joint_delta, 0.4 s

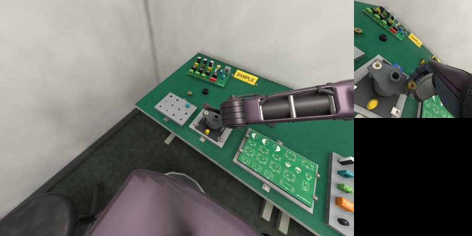R joints 112 16 -120 129 60 -81 131, 421 -12 844, 2 -1 -100, 98 -21 2, 15, tips 11 25 104, 20 51 105, 4 54 105, -9 36 47, -18 35 43. Torso joints 543. Base. Camera 111 34 1250, 47 28 -84, 51 -86 0

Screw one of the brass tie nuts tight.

R500501500500503499501501t500498500i500502500m500502500r500500500l501499501 B500500500
